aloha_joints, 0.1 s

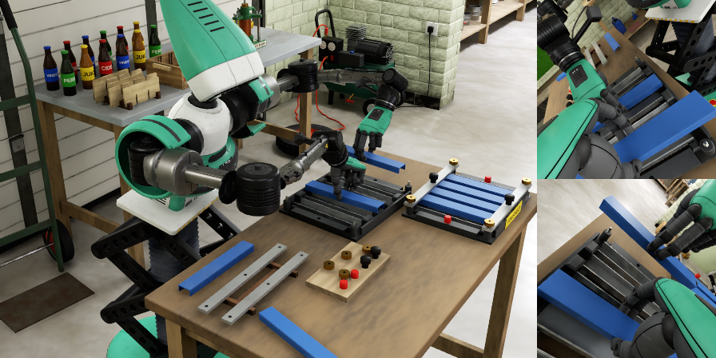R joints 106 10 -92 101 79 -52 17, 412 192 49, 3 0 -100, 21 98 0, 30, tips 15 24 124, 24 70 125, 6 69 125, -10 42 56, -22 42 51. L joints 91 84 -66 103 127 -94 -78, 422 334 110, -1 0 -100, 21 98 0, 30, tips 15 -24 124, 24 -69 125, 7 -69 125, -10 -42 56, -22 -41 51. Torso joints 145. Base. Camera 987 -1389 940, -41 79 -45, 89 45 0
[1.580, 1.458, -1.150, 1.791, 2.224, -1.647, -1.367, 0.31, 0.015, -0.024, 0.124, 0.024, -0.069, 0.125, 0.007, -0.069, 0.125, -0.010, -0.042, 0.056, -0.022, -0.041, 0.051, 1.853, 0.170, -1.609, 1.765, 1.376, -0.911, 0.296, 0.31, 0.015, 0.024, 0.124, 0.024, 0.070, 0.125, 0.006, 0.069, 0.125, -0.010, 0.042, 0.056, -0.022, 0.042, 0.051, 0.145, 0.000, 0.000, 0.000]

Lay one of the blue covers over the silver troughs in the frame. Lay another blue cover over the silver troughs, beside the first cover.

[1.581, 1.458, -1.149, 1.791, 2.224, -1.648, -1.366, 0.16, 0.018, -0.052, 0.115, 0.022, -0.054, 0.121, 0.005, -0.054, 0.120, -0.010, -0.042, 0.057, -0.021, -0.041, 0.051, 1.840, 0.174, -1.608, 1.760, 1.386, -0.906, 0.286, 0.16, 0.017, 0.050, 0.116, 0.022, 0.057, 0.122, 0.006, 0.057, 0.121, -0.010, 0.043, 0.056, -0.021, 0.041, 0.051, 0.146, 0.000, 0.000, 0.000]
